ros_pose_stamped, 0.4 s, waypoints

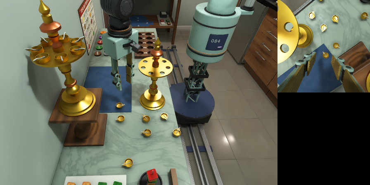R 591 -614 201, -1 1 -100, 71 -70 -1, 56. Camera 1197 -564 726, -71 2 -70, 3 100 1
pose: {position: {x: 0.5909, y: -0.6141, z: 0.2014}, orientation: {x: -0.922, y: -0.387, z: 0.001, w: 0.004}}
gripper: {position: 0.0564}

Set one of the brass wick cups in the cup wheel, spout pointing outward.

pose: {position: {x: 0.5823, y: -0.6388, z: 0.0726}, orientation: {x: -0.801, y: -0.599, z: 0.000, w: -0.001}}
